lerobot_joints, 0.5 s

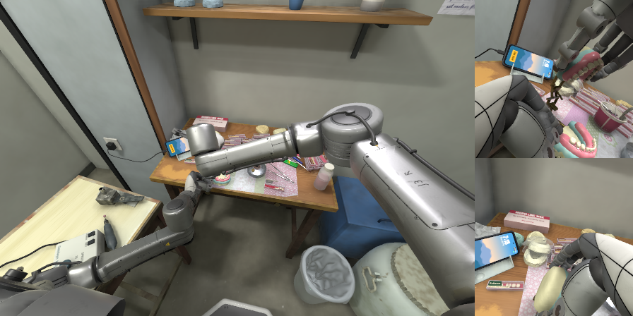R joints 88 8 -95 90 41 -75 137, 615 236 130, 10 34 -93, 96 -27 1, 65, tips 12 11 134, 25 91 136, 6 94 135, -12 88 131. L joints 3 40 -44 113 -36 -51 147, 576 207 34, 67 -55 -50, -66 -75 -6, 0, tips 22 -47 87, 19 -51 134, 7 -47 81, -10 -44 71. Torso joints 676. Camera 129 17 628, 69 14 -71, 19 -98 0
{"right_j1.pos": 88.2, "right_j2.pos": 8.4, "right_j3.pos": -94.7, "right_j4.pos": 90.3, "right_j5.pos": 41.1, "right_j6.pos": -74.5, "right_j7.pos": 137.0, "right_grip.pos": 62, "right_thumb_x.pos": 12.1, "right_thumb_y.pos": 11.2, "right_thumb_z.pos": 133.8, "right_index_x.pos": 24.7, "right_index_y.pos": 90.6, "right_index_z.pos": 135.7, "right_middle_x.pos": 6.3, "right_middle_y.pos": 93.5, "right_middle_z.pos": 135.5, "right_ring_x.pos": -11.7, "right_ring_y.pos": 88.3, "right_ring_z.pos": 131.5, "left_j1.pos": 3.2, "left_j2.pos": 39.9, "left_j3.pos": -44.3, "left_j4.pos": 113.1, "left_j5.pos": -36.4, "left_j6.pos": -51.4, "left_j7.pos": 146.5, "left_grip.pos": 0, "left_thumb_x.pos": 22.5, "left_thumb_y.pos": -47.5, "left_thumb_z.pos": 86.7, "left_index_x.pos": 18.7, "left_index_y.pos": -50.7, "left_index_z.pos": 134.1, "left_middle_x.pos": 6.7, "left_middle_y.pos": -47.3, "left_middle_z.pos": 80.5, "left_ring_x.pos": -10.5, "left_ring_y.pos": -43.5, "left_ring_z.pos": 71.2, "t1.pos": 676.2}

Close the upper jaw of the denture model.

{"right_j1.pos": 86.6, "right_j2.pos": 10.7, "right_j3.pos": -94.8, "right_j4.pos": 93.2, "right_j5.pos": 38.8, "right_j6.pos": -74.1, "right_j7.pos": 138.5, "right_grip.pos": 48, "right_thumb_x.pos": 12.0, "right_thumb_y.pos": 22.5, "right_thumb_z.pos": 133.0, "right_index_x.pos": 24.0, "right_index_y.pos": 84.5, "right_index_z.pos": 135.6, "right_middle_x.pos": 6.3, "right_middle_y.pos": 89.2, "right_middle_z.pos": 135.3, "right_ring_x.pos": -11.6, "right_ring_y.pos": 87.0, "right_ring_z.pos": 131.4, "left_j1.pos": 3.3, "left_j2.pos": 39.4, "left_j3.pos": -44.9, "left_j4.pos": 111.6, "left_j5.pos": -35.7, "left_j6.pos": -51.3, "left_j7.pos": 146.3, "left_grip.pos": 0, "left_thumb_x.pos": 22.6, "left_thumb_y.pos": -47.6, "left_thumb_z.pos": 86.6, "left_index_x.pos": 14.7, "left_index_y.pos": -62.8, "left_index_z.pos": 137.2, "left_middle_x.pos": 7.1, "left_middle_y.pos": -47.3, "left_middle_z.pos": 80.2, "left_ring_x.pos": -10.3, "left_ring_y.pos": -42.8, "left_ring_z.pos": 71.6, "t1.pos": 675.0}
